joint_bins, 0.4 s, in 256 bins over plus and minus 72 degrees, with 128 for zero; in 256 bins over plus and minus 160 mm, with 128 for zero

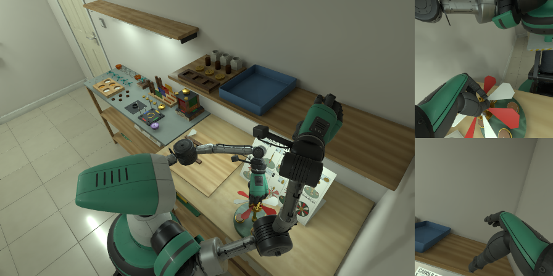R joints 122 32 -10 72 53 -100 21, 465 -303 711, 63 44 -64, 73 -5 68, 96, tips 15 -12 123, 21 106 124, 4 106 125, -13 107 122, -28 104 102. L joints 104 -9 -83 49 131 -92 -67, 421 -171 198, -14 6 -99, 66 75 -5, 0, tips 15 -39 124, 16 -54 126, 6 -44 66, -10 -41 59, -22 -40 54. Torso joints 226. Base. Camera -23 -514 1133, 43 58 -70, 75 -66 -9

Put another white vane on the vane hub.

128 128 128 128 128 128 128 255 128 128 128 128 128 128 128 128 128 128 128 128 128 128 128 129 131 126 133 129 132 131 0 128 128 128 128 128 128 128 128 128 128 128 128 128 128 128 127 128 128 128
